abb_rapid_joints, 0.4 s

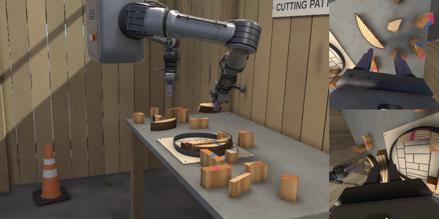R joints 81 41 -106 107 -30 1 -22, 463 -20 195, 10 66 -74, -9 -74 -67, 26. L joints 96 68 -116 112 -71 -5 104, 402 380 183, 0 0 -100, 48 88 0, 61. Torso joints 568. Base. Camera -337 -1415 520, 36 91 -21, 93 -36 1
T_ROB_R: MoveAbsJ [81.0,41.0,-106.5,107.0,-30.5,1.2,-22.4], vmax, fine, tool0;
T_ROB_R: g_MoveTo 25.8;
T_ROB_L: MoveAbsJ [96.5,67.8,-115.5,112.1,-71.0,-5.1,104.0], vmax, fine, tool0;
T_ROB_L: g_MoveTo 61.1;
Set_torso [567.8];
Set_base [0.0,0.0,0.0];

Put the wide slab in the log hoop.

T_ROB_R: MoveAbsJ [81.1,41.1,-106.1,108.4,-32.3,-0.3,-18.0], vmax, fine, tool0;
T_ROB_R: g_MoveTo 19.0;
T_ROB_L: MoveAbsJ [96.4,67.8,-115.5,112.1,-71.0,-5.1,104.0], vmax, fine, tool0;
